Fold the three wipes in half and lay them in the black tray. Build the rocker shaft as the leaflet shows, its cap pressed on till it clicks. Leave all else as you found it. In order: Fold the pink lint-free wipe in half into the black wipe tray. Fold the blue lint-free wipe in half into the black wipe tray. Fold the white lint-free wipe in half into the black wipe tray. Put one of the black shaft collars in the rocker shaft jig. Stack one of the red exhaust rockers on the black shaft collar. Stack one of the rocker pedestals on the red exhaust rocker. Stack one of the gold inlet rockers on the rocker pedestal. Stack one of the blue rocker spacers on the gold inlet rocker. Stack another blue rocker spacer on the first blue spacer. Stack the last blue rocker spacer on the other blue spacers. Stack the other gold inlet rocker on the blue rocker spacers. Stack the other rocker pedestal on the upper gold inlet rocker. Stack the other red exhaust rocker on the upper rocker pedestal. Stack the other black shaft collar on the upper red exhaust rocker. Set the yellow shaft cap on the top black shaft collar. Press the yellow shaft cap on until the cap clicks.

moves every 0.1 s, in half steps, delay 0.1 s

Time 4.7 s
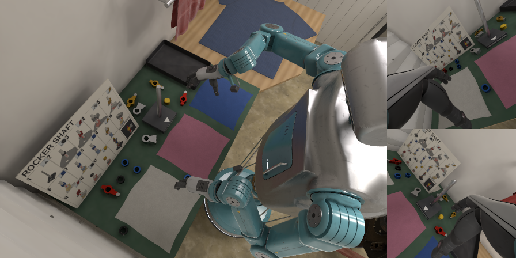C563 R534695388500600500404500526096t515488623i521606624m504606625e599669438 L528713293500600500596500473096t515512623i521394624m504394625e588714249

hold
R500506500e500512497 L500506500
R500518500e499536492 L497518500e502520510
R500534500e496560489 L497538500500500497500e503536513
R499548502e497574487 L497554500e503544505
R497558500e499578489 L497566500498500496500e508546496
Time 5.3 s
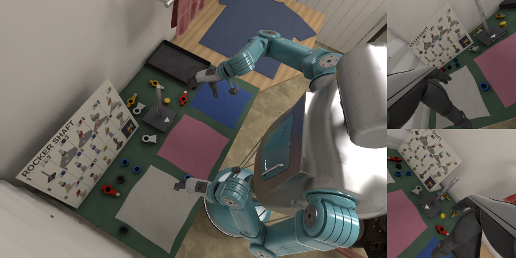C563 R534701388500600500404500526096t515488623i521606624m504606625e599676437 L527719293501600500596499474096t515512623i521394624m504394625e589718250

R500552500e498570490 L497560500e504544498
R500544500500500500500e493562492 L499554502500500497500e500544500
R500542500e492560494 L499552502500500497500e499544502
R500542500e491560492 L499552502498500496500e497544500
R500542500e492562491 L499552502e497544500
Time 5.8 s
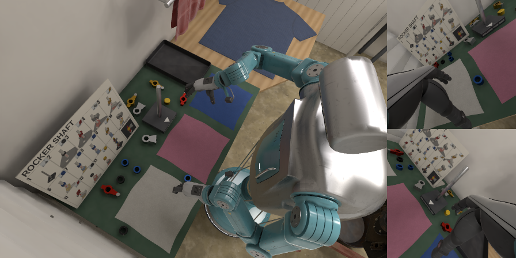C563 R533714388500600500404500526096t515488623i521606624m504606625e598694435 L527735293504600499596496474096t515512623i521394624m504394625e589730250

R501538498e490564490 L497548500500500497500e494544501
R501526498e484560487 L498538499500500497500e488544506
Re487540487 L498518499e488526506
hold
hold
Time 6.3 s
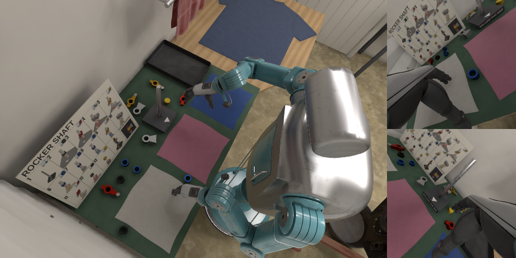C563 R533720388500600500404500526096t515488623i521606624m504606625e595709432 L526744293506600498596494474096t515512623i521394624m504394625e587741250

hold
hold
hold
R497504497500494500500t500505501i500495501m500495500 L501498508500508500500t500496501i500505501m500505500
R495506493502488501500t500510501i500490501m500489500 L499494517500516503500t500490501i500510501m500511500
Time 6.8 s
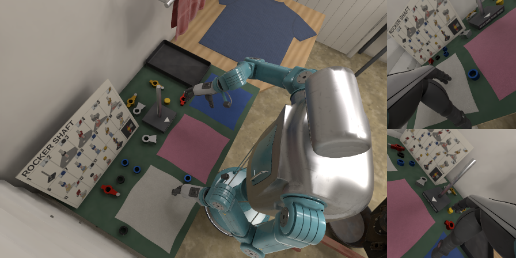C563 R534720388500600500403500526096t515488623i521605624m504606625e595709432 L526743293506600498596494473096t515512623i521395624m504394625e587740250

R493508489502484501500t500511501i500487501m500488500 L497492526500522503500t500489501i500513501m500512500
R491508485500480500500t500513500i500488500m500488500 L496490530500528503500t500487500i500512500m500512500
R490510484500476500500t500512500i500489500m500488500 L496488533502530504500t500488500i500511500m500512500
R489512486500476500500t500512500i500489500m500488500 L498488534502530504500t500488500i500511500m500512500
R490512487502478501500t500504500i500499500m500499500 L501490534502530504500t500496500i500501500m500501500
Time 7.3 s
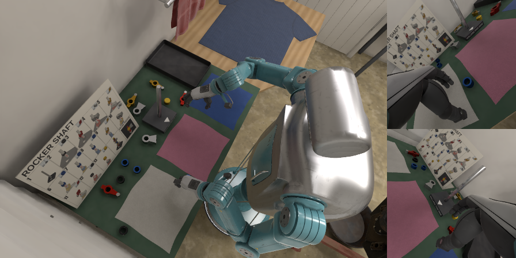C563 R531723385500600501400500509065t515507624i521586626m504587625e596709432 L526741300503600498588497452065t515493624i521414626m504413625e583740251

R489510486502478501500t501514499i500493499m500497499 L502492532502532504500t500486499i500508499m500504499
R490510484501476498500t500503500i500496500m500495500 L505494532502532504500t500497500i500504500m500504500
R490512484500476500500t500502500m500495500 L506496531500530503500t500498500
R490512484500476500500t500504500i500496500m500498500 L507498529502530501500t500493499i500506500m500503500
R489514486500478500500t500499500i500500499m500499500 L509500530502532501500t500501500i500499500m500501500
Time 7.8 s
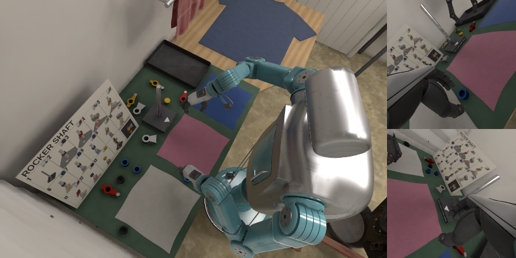C563 R529726381500600502401500488049t516515624i521579626m504580625e596709432 L527739309499600498571499429050t515485624i521421626m504420625e577739251

R487512484502478501500i500501500 L510500529502532501500i500498500
R488512483502476501500 L510500529500532500500i500497500
R488512483500476500500 L512500530500530500500
R487514484500478500500 L513500529500530500500
R487514484499478502500 L514502527500532500500
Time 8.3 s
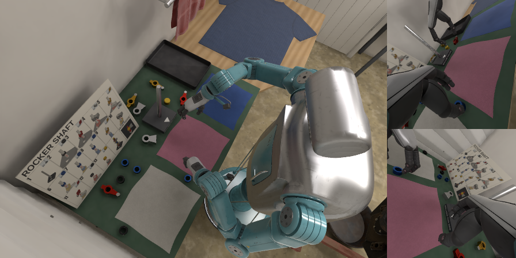C563 R525729377499600503406500467050t515515624i521579625m504579625e595710432 L529739317498600499548500412050t515485624i521421625m504420625e572737252

R488514483499476502500 L514502527502532501500
R490514484502476501500 L516502528502530501500
R488514483502476501500 L517500527499530502500
R488514483500478500500 L517502527499532502500
R487514484500478500500 L518502525500532500500e489496517
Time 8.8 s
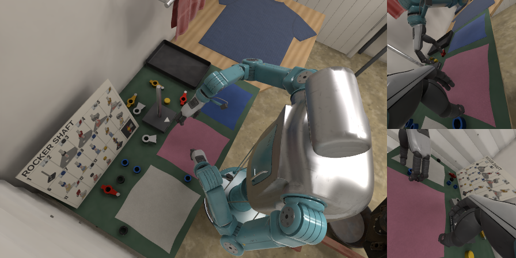C563 R522733372498600503415500448050t515515624i521579625m504579625e593710430 L533739324496600499521500402050t515486624i521421625m504420625e568736254

R487514484500476500500 L521502525500530500500
R488514483502476501500 L523502526502530501500
R488516483502478501500 L523504526502532501500e477490502
R487516481500478500500 L524504525500532500500e468486495
R485516483500476500500 L524506522500530500500e473488501
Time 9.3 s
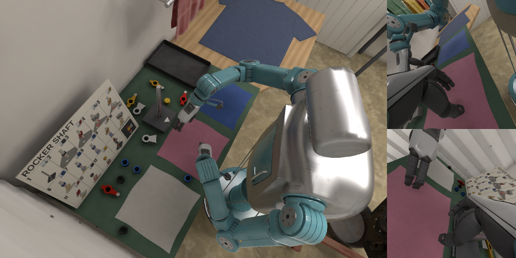C563 R519737368497600503428500431050t515515624i521579625m504579625e590710428 L539740331495600501492500400050t515486624i521421625m504420625e564735257

R485516483500476500500 L525506523500530500500
R487516481500478503500 L528506523500532500500
R487516484500478503500 L528506523500532500500
R487516484500478500500 L528508520500528500500e484490507
R489514486500482500500 L526506519502524501500e477486500
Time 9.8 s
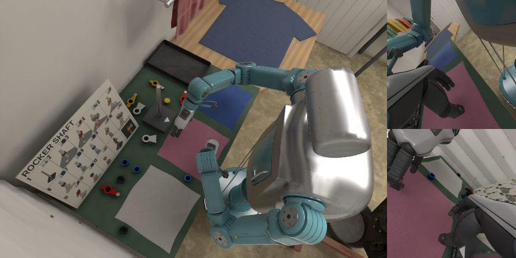C563 R515741363495600503444499417050t515515624i521579625m504579625e586710424 L546742337495600501464500407050t515486624i521421625m504420625e559733260

R492510488500486500500 L521506512500520500500e482490501
R495508491500490500500 L516504508500514500500
R495504496502494501500 L508500506500508500500
R498502499
R500500500500500500500 L500500500
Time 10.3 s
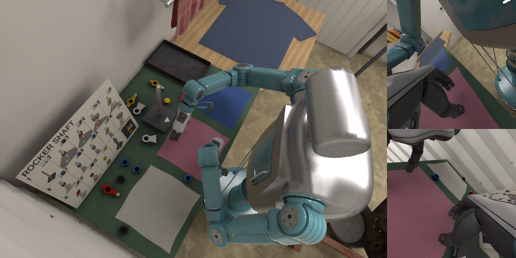C563 R513743361495600503453500412050t515515624i521579625m504579625e582710421 L550743339495600502452499412050t515486624i521421625m504420625e556731261

hold
hold
R500504500 L500504500
R500510500 L500510500
R500514500 L500516500
R500516500 L500518497
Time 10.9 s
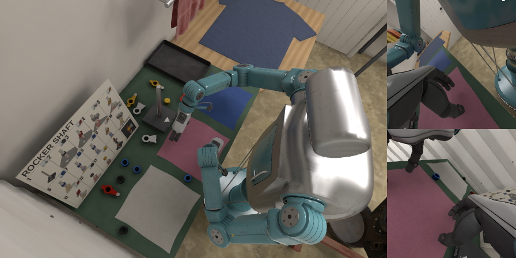C563 R513744361495600502452500412050t515515624i521579625m504579625e583710421 L550744339495600502452499412050t515486624i521421625m504420625e556731260

R500518500 L500518497
R500520500 L501520498
R499520502 L503520500
R499518502 L501518498
R500514500 L500514500
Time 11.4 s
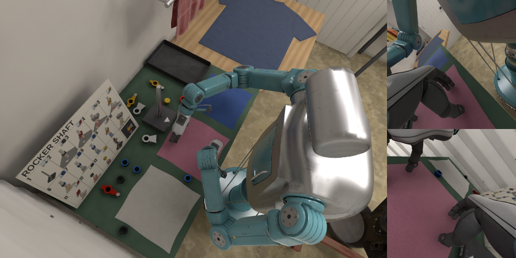C563 R513749361495600502452500412050t515515624i521579625m504579625e584712421 L551749339495600502452499412050t515486624i521421625m504420625e558732258

R500510500 L500510500
hold
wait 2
R500504500 L500504500
R500506500 L500508500
R500506500
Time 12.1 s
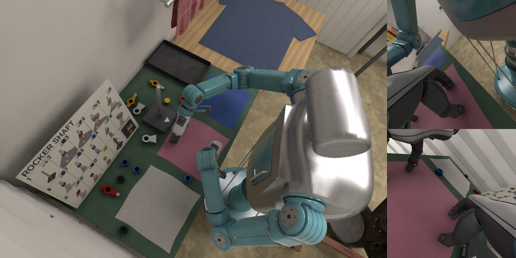C563 R513751361495600502452499412050t515514624i521579625m504579625e584713420 L551751339495600503452500412050t515486624i521421625m504420625e559732258

hold
hold
Rt500505500i500495500m500495500 Lt500494500i500505500m500505500
hold
Rm500495500 Lm500505500
Rt500505500i500495500m500495500 Lt500495500m500505500
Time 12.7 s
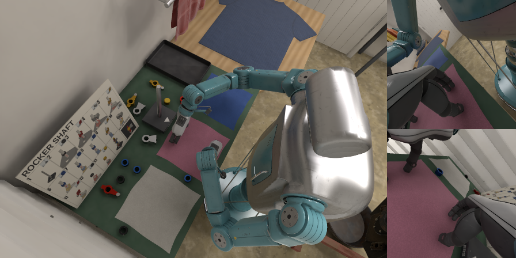C563 R513751361495600502452499412046t515516624i521577626m504575625e584713420 L551751339495600503452500412044t515482624i521422625m504425625e559732257

Ri500495500m500495500 Li500505500m500505500
Rt500505500i500494500m500495500 Lt500495500i501500500m500505500
Rt500505500i500494500m500495500 Lt500495500m500505500
Rt500505499i500493499m500495500 Lt500495500m500505500
Rt500505500i500492499m500495500 Lt500494500m500505500
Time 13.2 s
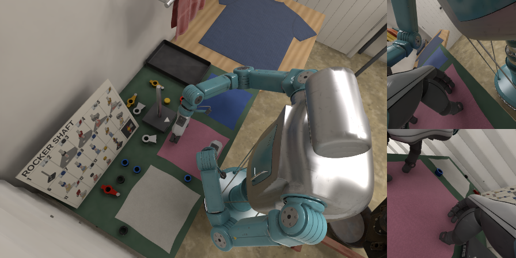C563 R513751361495600502452499412037t515519625i521576626m504567625e584713420 L551751339495600503452500412037t515479625i521421625m504432625e559732258

Rt500505500m500495500 Li500501500m500505500
Rm500495500 Lt500493499i500501500m500505500
Rt500505500i500495500m500495500 Lt500492499m500505500
Rt500506500i500495500m500495500 Lm500505500
Rt500506500i500495500m500495500 Lt500494500m500505500
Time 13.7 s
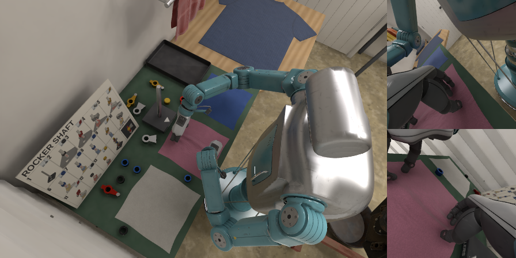C563 R513751361495600502452500412026t515523625i521568626m504559625e584713420 L551751339495600502452500412029t515474625i521421625m504440625e559732258

Rt500505500i500494500m500495500 Lm500505500
Rt500503499i500494500m500495500 Lt500494500m500505500
Ri500494500m500495500 Lt500493499m500505500
Ri500493499m500495500 Lt500492499m500505500
Ri500498500m500495500 Lt500492499i500501500m500505500
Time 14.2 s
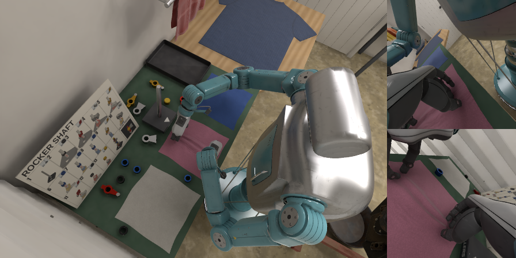C563 R513751361495600502452499412016t515526625i521561626m504552626e584713420 L550751339495600502452499412023t515472625i521420625m504448626e559732258

Rt500507499i500494498m500498499 Lt500491499i500501500m500505500
Rt501519495i499486495m500496497 Lt500491499
Rt503530489i499479491m501492494 Lt500490499
Rt503527488i499481491m501492495 Lt500489499
Rt503524490i499485493m500492496 Lt500488498
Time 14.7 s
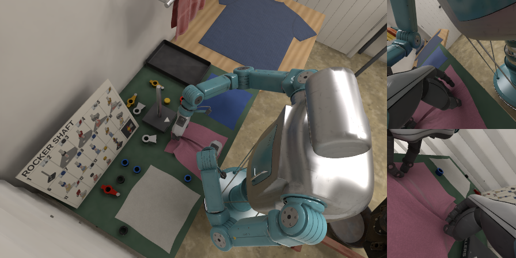C563 R513751361495600502452500412000t516537622i521552623m506547624e584713420 L550751339495600501452499412018t515470626i521421625m504454626e558732258

Lt500487498
Rt503524489i501483492m499490495 Lt500485498
Rt504525489i502482492m501490495
Lt500485498i500499500
Rt504526489i501482492m501490495 Lt501484495i500504500m500502499
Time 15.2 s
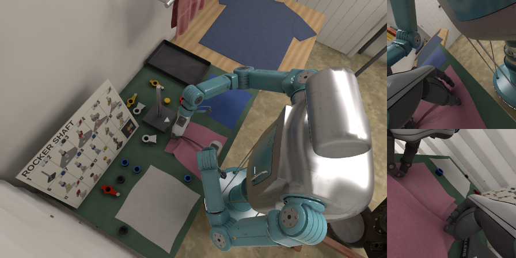C563 R513751361495600502452500412000t516537622i520552624m505547624e584713420 L550751338494600501452498412015t515468627i521421625m504454626e558732258

Rt503527488m500489494 Lt502470490i500514498m500506497
Ri498481492m501490495 Lt504459483i499522496m501509494
Rt503528488i498481491 Lt504463482i499520495m501510493
Ri498480491 Lt502478488i500514496m501506496
Rt503529487 Li500515496
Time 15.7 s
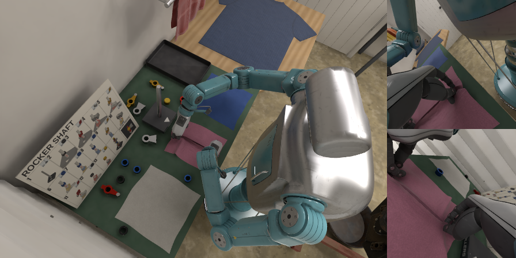C563 R513751361495600502452499412000t516536623i521551625m503545625e584713420 L551751339495600502452500412000t516443621i521430624m505461620e559732258

Lm500502499
Rt503530487i498479490
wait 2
R500504503t503530486 L501502498
R500500503i498478489 L501498498
R500494503 L500492500t502480488
R500486503 L500484503
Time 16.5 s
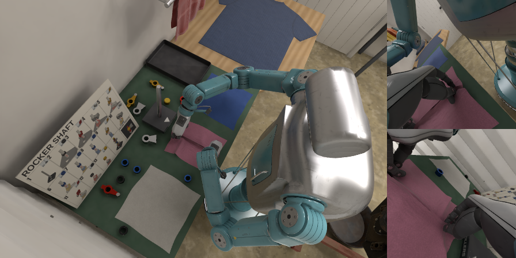C563 R513750361495600502452500412000t516537624i521551625m503545625e584713420 L551751339495600502452500412000t517443621i521430624m505461621e559732258

R499480502 L502478501
R499476502 L502476501
R499474502 L500474503
R497472503 L502472504
R497470503 L500470503
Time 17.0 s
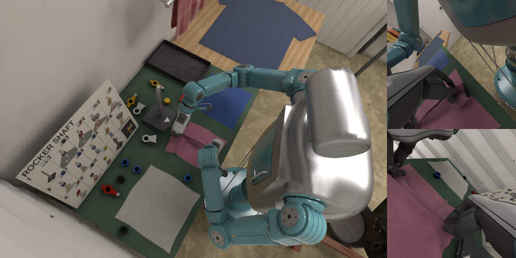C563 R513745361495600502452500412000t516537624i521551625m503545625e583711421 L551745339495600502452499412000t517443621i521430624m505461621e557731260

R500468503 L500468503e479486506
R499464504 L500464503e469478503
R497462503 L500462503e471478507
R496460505 L499460504e474482513
R496456505 L499456504e470476512
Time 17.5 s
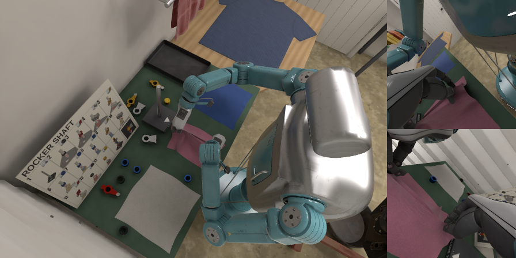C563 R513737362495600502452500412000t516537624i521551625m503545625e581707422 L551736340495600502452499412000t517443621i521430624m505461621e551727262

R498454506 L499452504e462468508
R496450505 L499450504e463466511
R498448506 L499448504e461464513
R495444506 L498446506i499516496e458458510
R495446506 L498446506e458452507
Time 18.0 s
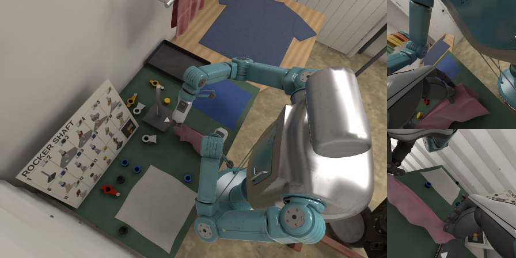C563 R513724363495600502452500412000t516537624i521551625m503545625e578702423 L550724342495600502452499412000t517443621i521430624m505461621e541719265

R496452505 L499450504e462452505
R496460505 L499462504e472464506
R496470505 L499472502
L499484502
R500496500 L500494500
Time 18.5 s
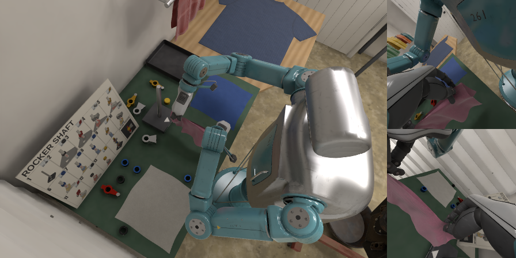C563 R512712365495600502452500412000t516537624i521551626m503545625e574696424 L550712343495600502452499412000t516442620i521430625m505461621e533708267

hold
hold
hold
hold
hold
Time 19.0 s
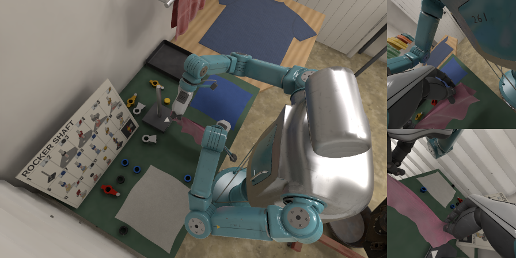C563 R512712365495600502452500412000t516537624i521551625m503545625e574696424 L550712343495600502452499412000t516442620i521430625m505461621e533708268

hold
hold
hold
hold
hold
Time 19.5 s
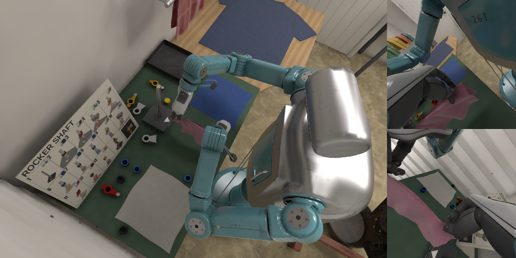C563 R512712365495600502452500412000t516537624i521551625m503545625e574696424 L550712343495600502452499412000t516442620i521430625m505461621e533708268

hold
hold
hold
hold
hold
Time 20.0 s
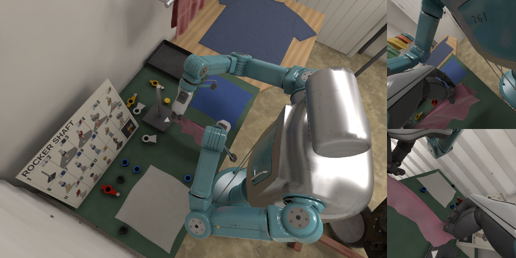C563 R512712365495600502452500412000t516537624i521551625m503545625e574696424 L550712343495600502452499412000t516442620i521430625m505461621e533708268

hold
hold
hold
hold
hold
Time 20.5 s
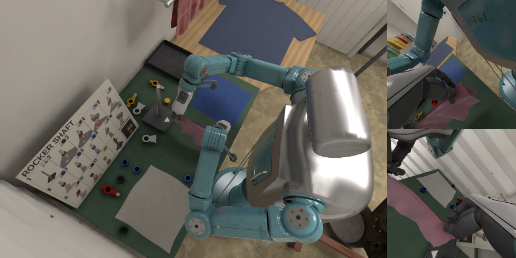C563 R512712365495600502452500412000t516537624i521551625m503545625e574696424 L550712343495600502452499412000t516442620i521430625m505461621e533708268

hold
hold
hold
hold
hold
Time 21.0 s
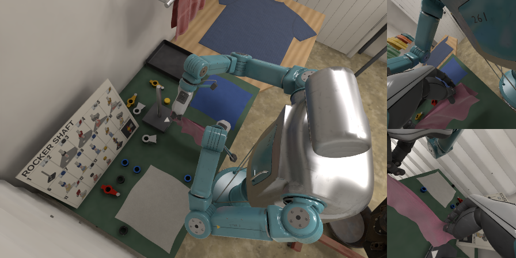C563 R512712365495600502452500412000t516537624i521551625m503545625e574696424 L550712343495600502452499412000t516442620i521430625m505461621e533708268

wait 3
R500498503495500503500 L500500500503500500500
R502496504490500510500 L500498500507500501500
R504496508483502515500 L501498498511500499500
R505496509481502518500 L501496498513498500500
R505494509476502520500 L501496498514498499500
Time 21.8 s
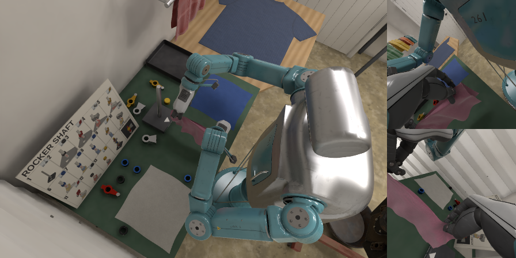C563 R512711365489599495452491413000t516537624i521551626m503545625e578698426 L550711343495600507452504412000t516442620i521430625m505461621e534709266

R504494508476502520500 L501496498514500499500
R504496508476504520500 L501498498514500499500
R505496507476502520500 L501498498514500501500
R507496508476502520500 L501498498514500501500
R507496508476502520500 L503498500514498499500
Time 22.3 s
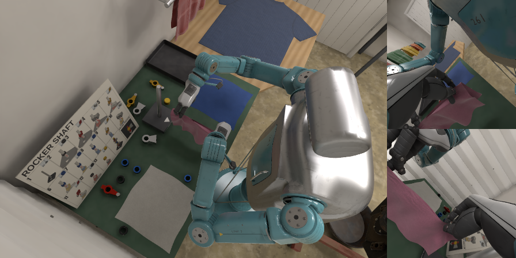C563 R513709367472593476454465418000t516537624i521551626m503545625e589706430 L550710343496598519453515413000t516442620i521430625m505461621e536713261

R504498508476502520500 L501498498514498499500
R504498508476502520500 L501496498513500500500
R505498507479502519500t503530486 L501498498513500500500
R505498507482502516500 L501498498511500499500
R502498504486502511500 L500498500508500499500
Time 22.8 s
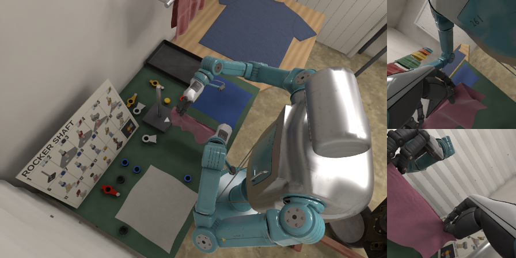C563 R514708368456580458461441429000t516537624i521551626m503545625e601715431 L550710343496595531454526415000t516442620i521430625m505461621e540717257

R500498503490502510500 L500498500507500501500
hold
hold
hold
hold
